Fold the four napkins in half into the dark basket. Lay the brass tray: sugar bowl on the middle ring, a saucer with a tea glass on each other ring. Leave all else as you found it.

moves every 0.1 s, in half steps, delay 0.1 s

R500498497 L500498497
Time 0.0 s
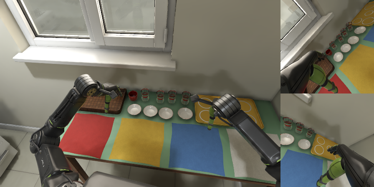C545 R571655365500600501545500589096t515488623i521606624m504606625r487607622l472604602e601634283 L460652389500600501455501411096t515512623i521394624m504394625r487393622l472396602e397650337

R500492497 L500492497
R500478497e499482502 L501478498e502482501
R503462497e500464500 L503460497e502464501
R503450497e500454500 L503448497e502454501
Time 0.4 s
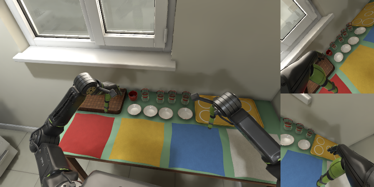C545 R571652365500600501545500589096t515488623i521606624m504606625r487607622l472604602e601632283 L460648389500600500455500411096t515512623i521394624m504394625r487393622l472396602e397649338

R501450496e499454502 L501448496e503456503
R500452497e499456502 L500452497e502458501
R500462497e499462502 L500462497e498462499
R500478497e500474500 L500478497e495472496
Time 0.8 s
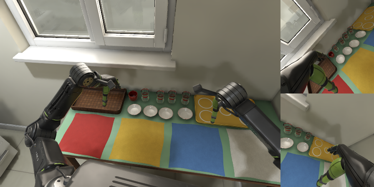C545 R571642365500600501545500589096t515488623i521606624m504606625r487607622l472604602e601622283 L460638389500600500455501411096t515512623i521394624m504394625r487393622l472396602e397639338

hold
hold
hold
hold
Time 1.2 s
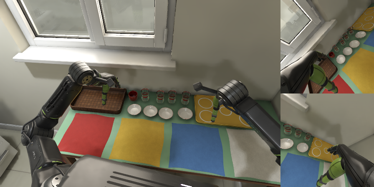C545 R571641365500600500545500589096t515488623i521606624m504606625r487607622l472604602e601619283 L460637389500600500455500411096t515512623i521394624m504394625r487393622l472396602e396635337

hold
B500503502
B501510506
R498496499 B502520511
B503530516
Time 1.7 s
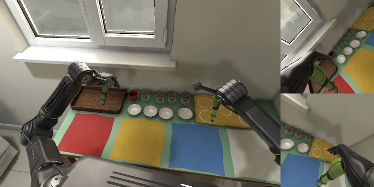C545 R570640366499600501544500590096t515488623i521606624m504606625r487607622l472604602e599619285 L458636389500600501456500410096t515512623i521394624m504394625r487393622l472396602e394635338

B504539521
B504547526
B504552529
B504555531
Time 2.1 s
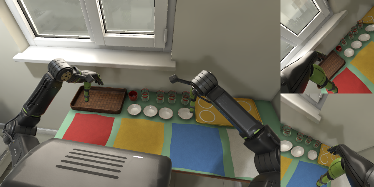C545 R548640380499600501538500592096t515488623i521606624m504606625r487607622l472604602e582619300 L435637396500600500461500408096t515512623i521394624m504394625r487393622l472396602e375635340

B504557532
B504558532
B505556531
B505552529
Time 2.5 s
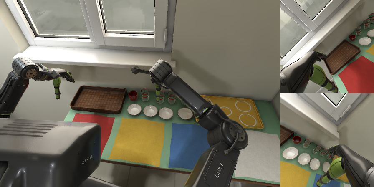C545 R512640397500600500529500596096t515488623i521606624m504606625r487607622l472604602e555619321 L398637402500600500470500405096t515512623i521394624m504394625r487393622l472396602e344635341

B504547526
B503541523
B503532518
B502523513
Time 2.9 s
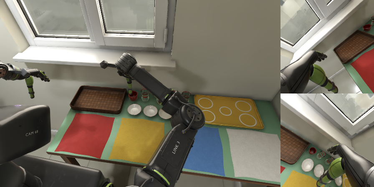C545 R481640410500600500522500598096t515488623i521606624m504606625r487607622l472604602e531619337 L367637405500600500478500402096t515512623i521394624m504394625r487393622l472396602e319635340

B501513507
hold
hold
hold
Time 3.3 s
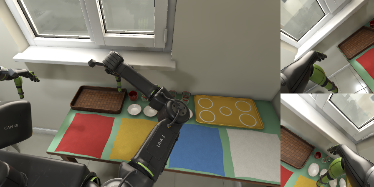C545 R471640413500600500519500598096t515488623i521606624m504606625r487607622l472604602e523619341 L358637405500600500481500402096t515512623i521394624m504394625r487393622l472396602e311635339

hold
hold
hold
hold
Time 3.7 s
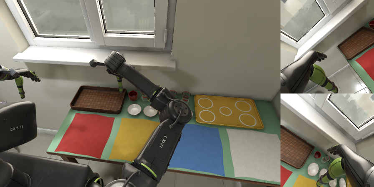C545 R472640413500600500519500598096t515488623i521606624m504606625r487607622l472604602e523619341 L358637405500600501481500402096t515512623i521394624m504394625r487393622l472396602e311635339

hold
hold
hold
hold
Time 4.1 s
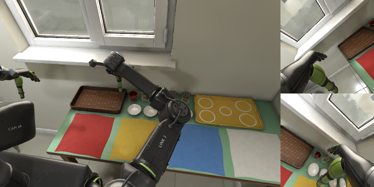C545 R472640413500600500519500598096t515488623i521606624m504606625r487607622l472604602e523619341 L358637405500600500481500402096t515512623i521394624m504394625r487393622l472396602e311635339

Li501500500r500505501
Lm501500500r500528499l501515506
Li502500500m502500500r501560478l505546502
Lr502559452l507563477
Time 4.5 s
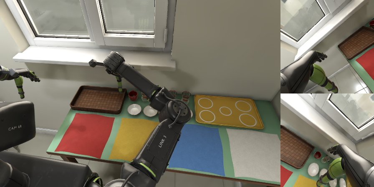C545 R472640413500600500519500598096t515488623i521606624m504606625r487607622l472604602e522619341 L358637405500600500481500402096t515512623i522395624m504394625r487403623l472399604e311635339

Lr504534448l506547454
Lr502508467l504519458
Ll500500480
Lr500499497l501500496
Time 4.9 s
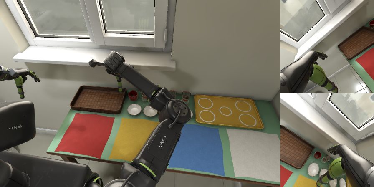C545 R472640413500600500519500598096t515488623i521606624m504606625r487607622l472604602e522619341 L358637405500600500481500402096t515512623i523394624m506394625r490460569l479463567e311635339

Ll501500498
Ri501500500r500495501 Lr500500499
Rm501500500r500472499l501485506
Ri502500500m502500500r501440477l505454502 Ll500500499
Rr502442452l507437477
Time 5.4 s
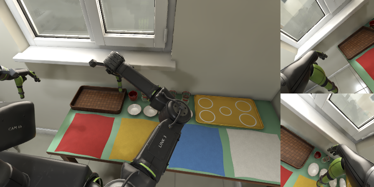C545 R472640413500600500519500598096t515488623i522605624m504606625r487597623l472601604e523619341 L358637405500600500481500402096t515512623i523394624m506394625r490460566l479462561e311635339

Rr505467448l506453454 Ll500499499
Rr503492468l504482458
Rr500499492l500499479
Rr500500498l501500496
